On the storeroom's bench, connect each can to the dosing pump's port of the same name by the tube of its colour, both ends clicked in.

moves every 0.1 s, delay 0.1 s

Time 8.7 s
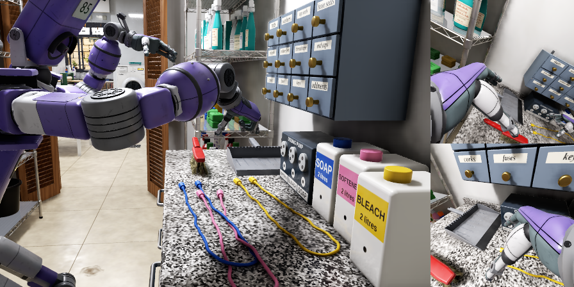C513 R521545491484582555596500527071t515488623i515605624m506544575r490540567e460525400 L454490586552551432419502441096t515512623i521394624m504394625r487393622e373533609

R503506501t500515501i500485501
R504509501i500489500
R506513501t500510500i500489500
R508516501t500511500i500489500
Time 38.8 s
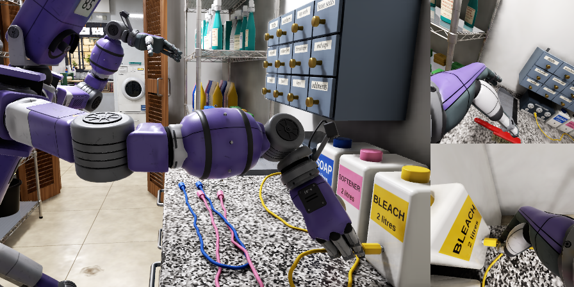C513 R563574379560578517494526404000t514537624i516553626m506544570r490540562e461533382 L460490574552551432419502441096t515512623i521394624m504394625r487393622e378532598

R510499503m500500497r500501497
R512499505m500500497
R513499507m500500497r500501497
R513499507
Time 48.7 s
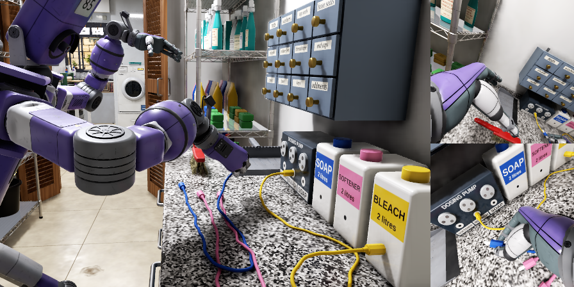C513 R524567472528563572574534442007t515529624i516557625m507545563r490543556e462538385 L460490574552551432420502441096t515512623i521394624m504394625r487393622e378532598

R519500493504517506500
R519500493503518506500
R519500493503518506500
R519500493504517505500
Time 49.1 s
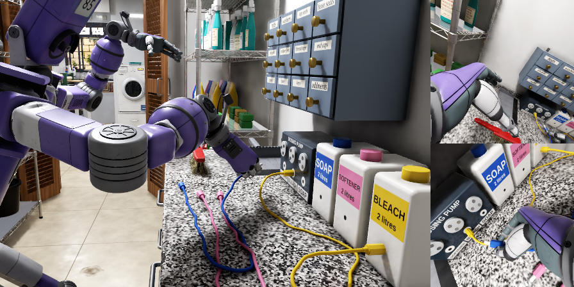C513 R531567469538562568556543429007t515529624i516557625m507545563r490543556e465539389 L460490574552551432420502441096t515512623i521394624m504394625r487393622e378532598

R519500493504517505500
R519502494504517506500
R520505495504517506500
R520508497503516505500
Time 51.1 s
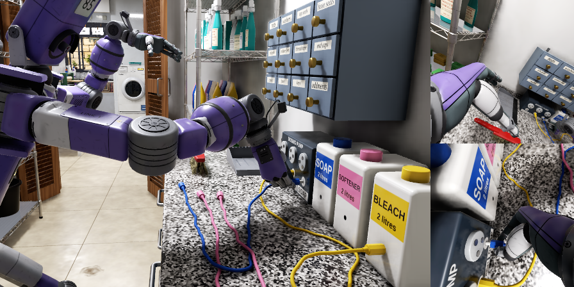C513 R555574465556568548501557418007t515530624i516557626m507545563r490543556e474539413 L460490574552551432420502441096t515512623i521394624m504394625r487393622e378532598

R507500501t504515495i502485494
R507499502t505518494i503483493
Rt505520493i504480491
Rt505522492i504477489
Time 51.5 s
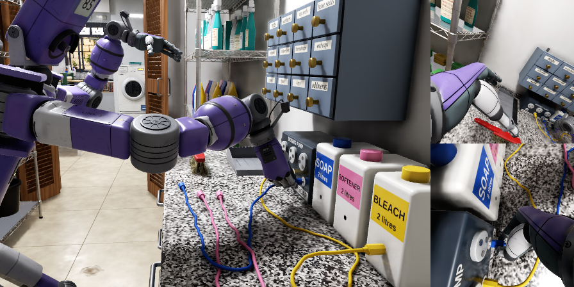C513 R557574465556568547500557418005t514531623i517558626m507545563r490543556e475539415 L460490574552551432420502441096t515512623i521394624m504394625r487393622e378532598

Rt505523492i501473487
R503499502t506524491i498472486
Ri502473487
R501500502500500500500t509525490i504474487
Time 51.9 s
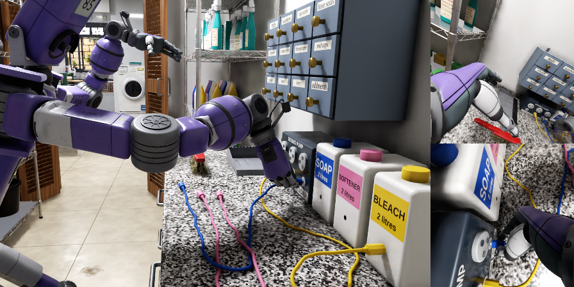C513 R557573465556568547500557418005t513531623i517557625m507545563r490543556e475538415 L460490574552551432420502441096t515512623i521394624m504394625r487393622e378532598

hold
hold
R500501502500501500500t507521493i504479491
R498502504500502499500t503508498i502492497
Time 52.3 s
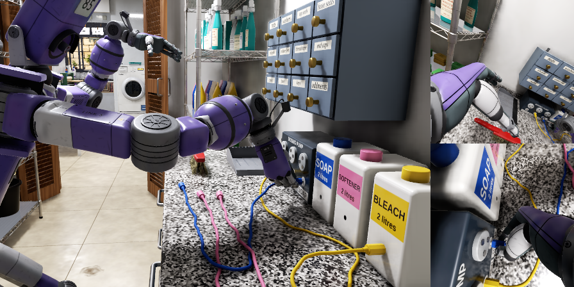C513 R557573465557568547500557418005t513531623i516557625m507545563r490543556e475538416 L460490574552551432420502441096t515512623i521394624m504394625r487393622e378532598

R490502503500504499500t500499500i500501500
R483502502500506499500
R486501501t498498500i500501500
Rt499498500i500501500
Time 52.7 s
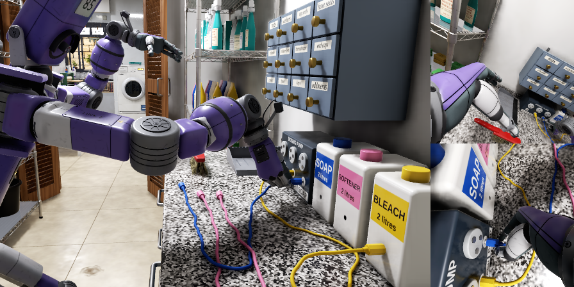C513 R553574466561567543496557418007t514530624i516559626m507545563r490543556e475539414 L460490574552551432419502441096t515512623i521394624m504394625r487393622e378532598

Rt500495500i499507500m500500502r500499503
Rt501497501m500500504r500498506
Rt501499501m500499504r500498507
Rt501502501i500497500m499499509r500499507
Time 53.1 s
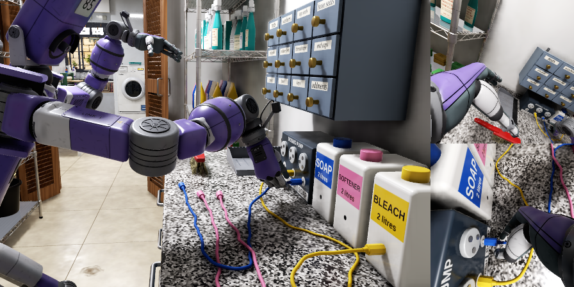C513 R552574466561567543496557418014t514526624i515565626m507545566r490541560e474540414 L460490574552551432420502441096t515512623i521394624m504394625r487393622e378532598

R499501499500500499500t500507500i500494500
R498502499500499499500t500507500
R499502499t500506500i500494500m500500502
R501501500t501505500i501494500
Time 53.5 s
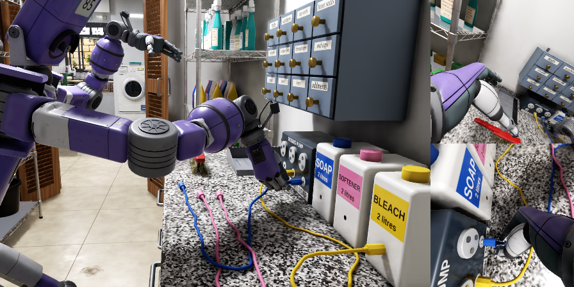C513 R552574466561566544497557418004t515533625i516560626m506544574r490540566e474540413 L460490574552551432419502441096t515512623i521394624m504394625r487393622e378532598

Rt501505500i501494500
R502500501t500506500i501494500
Rt500502499i500496499
Rt501509497i502489496m500500499r500500499
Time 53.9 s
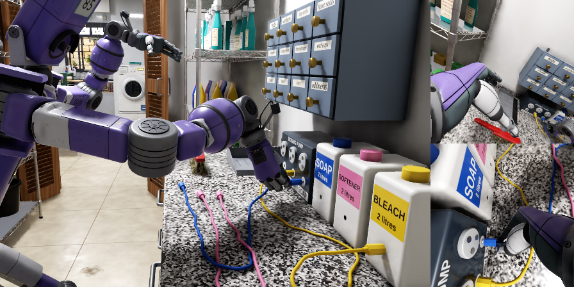C513 R552574466561566544497557418000t514537625i516556627m506543574r490540566e474540413 L460490574552551432420502441096t515512623i521394624m504394625r487393622e378532598

R501500500t502518494i503480493m500500497r500500497
Rt503525491i505474489
Rt503524491m500500497r500500497
R503498501500502501500m500500497r500500497
R506497502500504502500m500500497
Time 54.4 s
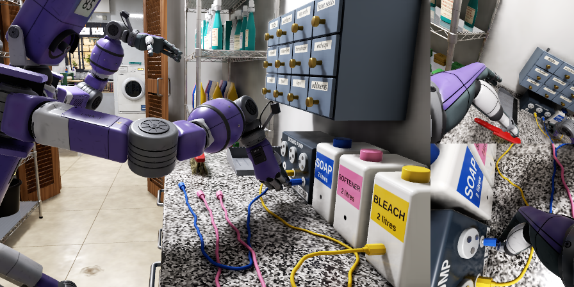C513 R552574466561566544497557418000t515538625i516554626m506543571r490540563e474540413 L460490574552551432420502441096t515512623i521394624m504394625r487393622e378532598

R508497502500504502500m500500497r500501497
R509498502
R510498502m500500497r500501497
R511498502
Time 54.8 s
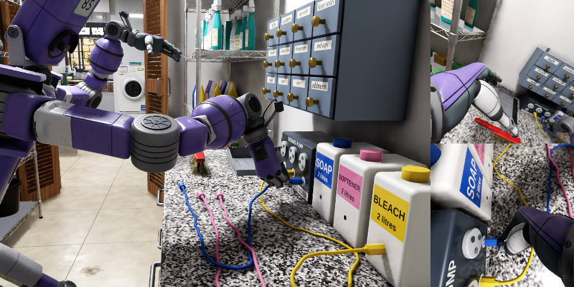C513 R553574466560569541491557418000t513540624i516555627m506544567r490541559e475539417 L459490574552551432420502441096t515512623i521394624m504394625r487393622e378532598

R511499502m500500497r500501498
R510498503
hold
Rm500501499r500501499
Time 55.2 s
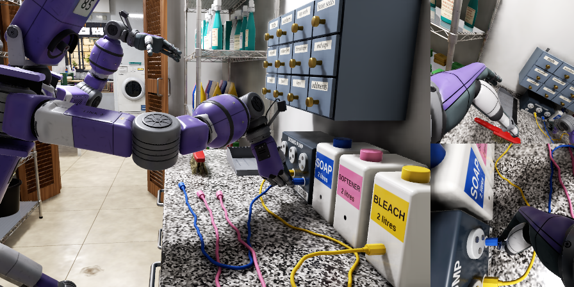C513 R555573467560569541491556418000t512542624i516557627m506544564r490542557e475538419 L459490574552551432419502441096t515512623i521394624m504394625r487393622e378532598

hold
hold
R506499501
R502500500
R500501498500498497500
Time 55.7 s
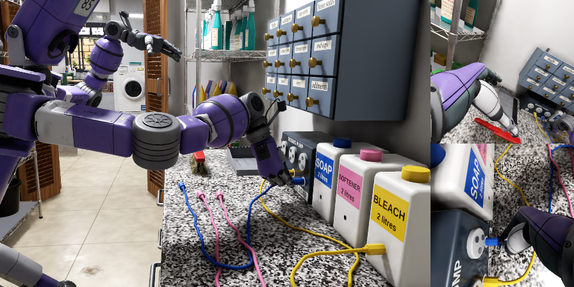C513 R554573467560569541491556418000t512542624i516557627m506545563r490543556e475538418 L459490574552551432420502441096t515512623i521394624m504394625r487393622e378532598

R499500497500496496500
R499500498
hold
hold
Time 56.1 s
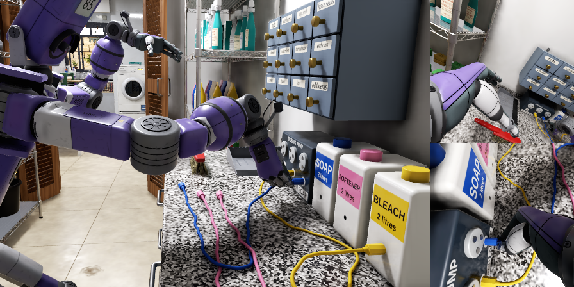C513 R554574466561566543496557418000t513541624i516556627m506545563r490543556e475539415 L460490574552551432420502441096t515512623i521394624m504394625r487393622e378532598

hold
R501500499t504510496i503484494m500500502r500499502
R501499499t502490500i500505499m500497504r500497506
R500498498500499500500t502478500i499520499m500499509r500499507
R497496496500498499500t502476500i499523498m500500508r500499506
R492495494500496499500r500499505
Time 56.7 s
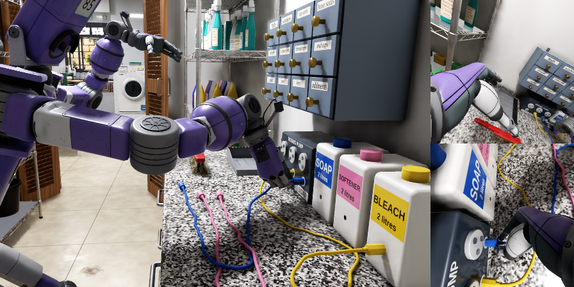C513 R554573465561566543497557418014t515527624i516567626m506543570r490541562e475539415 L460490574552551432419502441096t515512623i521394624m504394625r487393622e378532598

R484492490499493498500t500494500i499506500m500500502
R478488488498489496500m500500502
R476489491497486495500m500500501
R475492495496484495500i500499500
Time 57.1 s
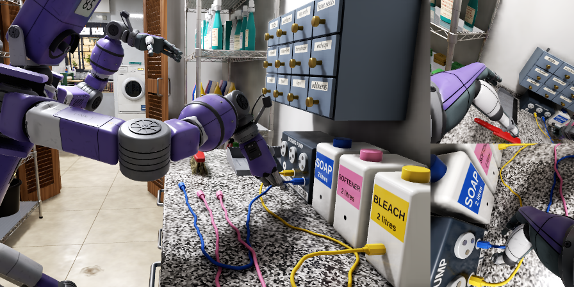C513 R547569462558565549510555417030t515516624i514578625m506543574r490540566e472539404 L460490574552551432419502441096t515512623i521394624m504394625r487393622e378532598

R476495500496483495500
R478497503497483495500
R479498505497483495500
R479499505496483495500
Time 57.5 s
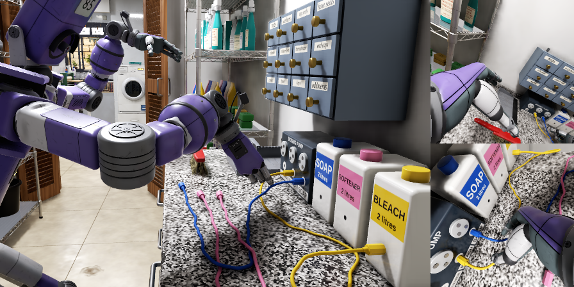C513 R536567462550563559535548420030t515516624i515578625m506543574r490540566e467539393 L460490574552551432419502441096t515512623i521394624m504394625r487393622e378532598

R479499505496483495500
R479499506497483495500e490496484
R480499506497484495500e490495484
R480498506497483494500
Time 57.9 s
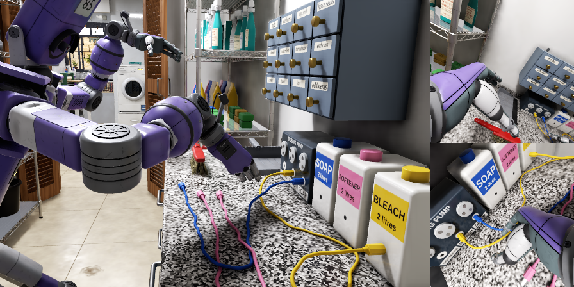C513 R525566465537563568560539430030t515516624i515578625m506543574r490540566e461538383 L460490574552551432419502441096t515512623i521394624m504394625r487393622e378532598

R481499506497483494500
R480499505496483495500
R479499505496483495500
R479498506497483495500
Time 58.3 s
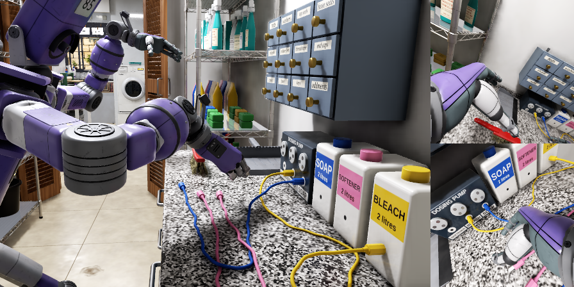C513 R516566468525565572579529446030t515516624i515578625m506543574r490540566e457537378 L460490574552551432419502441096t515512623i521394624m504394625r487393622e378532598

R480498507497483495500
R480499507496483494500
R479500507496483494500
R479500506497483495500
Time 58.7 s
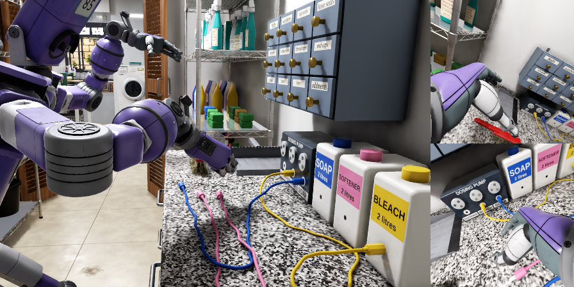C513 R506565471512567573592519467030t515516624i515578625m506543574r490540566e453536373 L460490574552551432419502441096t515512623i521394624m504394625r487393622e378532598

R479501506497483495500
R479502507497483495500
R478503507496483495500
R477504508496483494500
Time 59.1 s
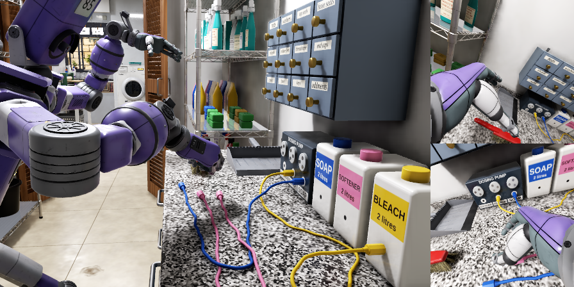C513 R498566474500570571599512488030t515516624i515578625m506543574r490540566e450535371 L460490574552551432419502441096t515512623i521394624m504394625r487393622e378532598

R477505508497483494500
R477506508497483495500
R478506507497485496500
R481506506497488496500
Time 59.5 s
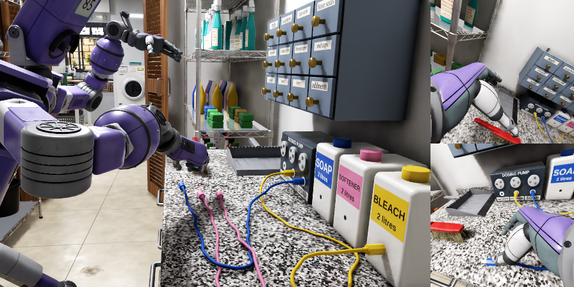C513 R486569477488575565599503515030t515516624i515578625m506543574r490540566e448535369 L460490574552551432419502441096t515512623i521394624m504394625r487393622e378532598

R487505504498491497500
R493502503499495499500
R497501501500498500500
R499500501500499500500
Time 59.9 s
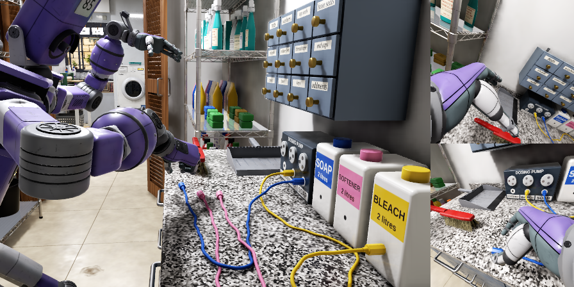C513 R482570478485576563597500524030t515516624i515578625m506543574r490540566e448535369 L460490574552551432420502441096t515512623i521394624m504394625r487393622e378532598

R500500500
hold
hold
R500504500t500505500i500495500
R501508501
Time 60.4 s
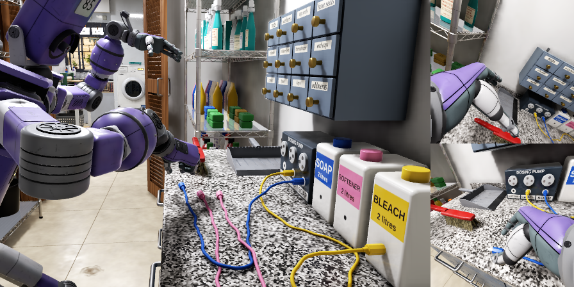C513 R482571478484577562597500524028t515517624i515577625m506543574r490540566e448535369 L460490574552551432420502441096t515512623i521394624m504394625r487393622e378532598

R501515503500499500500i500494500e502503501
R501521504t500504500i500494500e504505505
R501522505i500494500
R501520505t500504500i500494500
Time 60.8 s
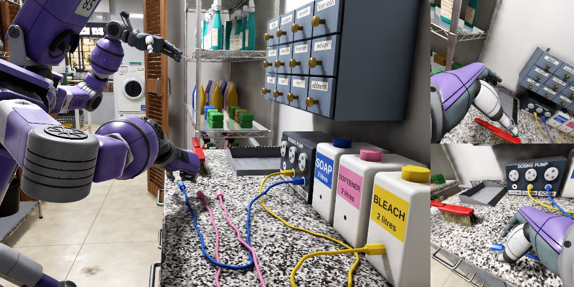C513 R482578480484577562597500525020t515522624i515570626m506543574r490540566e448537370 L460490574552551432420502441096t515512623i521394624m504394625r487393622e378532598

R501514504t500504500i500494500
R501509503t500504500i500494500
R501505502t500504500i501494500
R500502501t500504500i501494500
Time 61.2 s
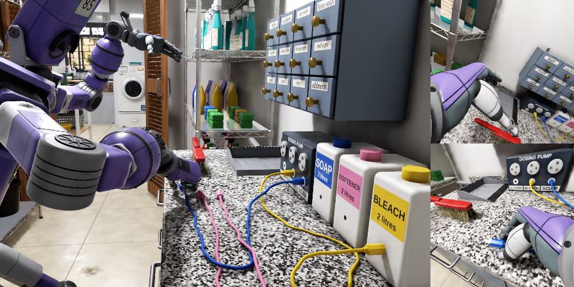C513 R483583481484576562597500525012t515526624i515563626m506543574r490540566e450540372 L460490574552551432420502441096t515512623i521394624m504394625r487393622e378532598

Rt500504500i501494500
Rt500505500i501494500
R500499500t500506499i501493498
R501495499501501500500t501516495i503484493m500500497r500500497
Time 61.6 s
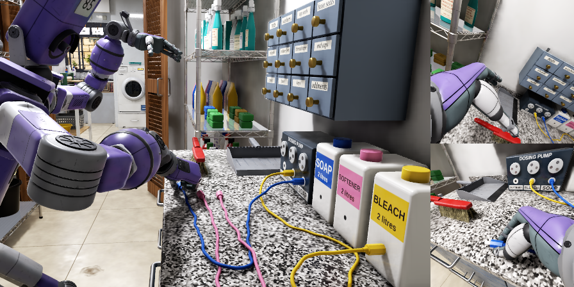C513 R483583482484577562597500525007t516529625i516558627m506543574r490540566e450540372 L460490574552551432420502441096t515512623i521394624m504394625r487393622e378532598

R501489499501502501500t501521493i503480491
R503478498501505502500t501513496i501488495m500500497r500500497
R505469496502508503500m500500497r500500497
R510469492504511505500m500500497
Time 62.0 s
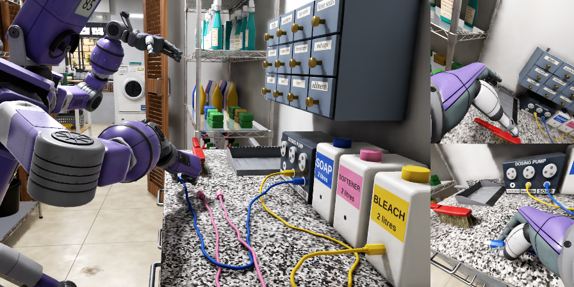C513 R484576481486575564598502519006t515530624i516557625m506544571r490540563e450539371 L460490574552551432420502441096t515512623i521394624m504394625r487393622e378532598

R515474488504514507500m500500497r500500497
R519485485504515507500
R523493483505515507500t502513496m500500497r500501497
R524498482505516507500
